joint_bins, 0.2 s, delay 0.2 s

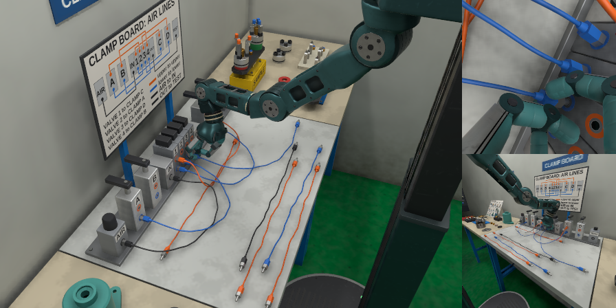R joints 13 37 48 11 -109 -19, 568 -38 37, 33 31 -89, 94 -5 33, 24, tips 0 29 106, 15 8 135, -13 7 135. Torso joints 792. Base. Camera 29 923 973, 31 -71 -64, -92 -40 0

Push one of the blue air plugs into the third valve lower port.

127 138 107 128 138 127 15 128 128 128 128 128 128 128 128 128 128 128 128 128
